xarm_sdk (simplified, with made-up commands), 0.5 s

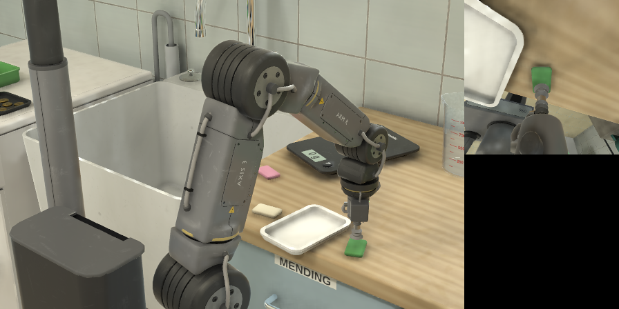R 445 -40 29, 0 0 -100, 59 -81 0, 40. Camera -656 -692 789, 68 60 -42, 65 -76 -2
arm.set_servo_cartesian([445.2, -40.4, 29.3, -179.9, 0.2, 36.0])
arm.set_gripper_position(850)

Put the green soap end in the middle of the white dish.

arm.set_servo_cartesian([444.3, -40.9, 6.7, -180.0, 0.2, 36.0])
arm.set_gripper_position(0)
